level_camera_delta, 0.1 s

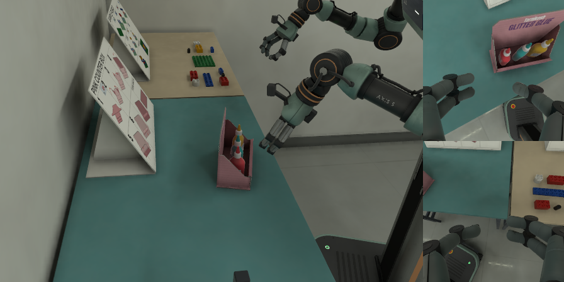R 218 499 1380, -59 78 -19, -30 1 95, 36, tips 0 -27 129, 12 26 131, -12 26 130. L 156 500 802, -43 89 18, 36 -2 93, 55, tips 0 37 134, 12 -35 136, -12 -35 135. Base. Camera 1525, 2 53 85, 100 -3 0

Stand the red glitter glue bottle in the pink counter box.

done
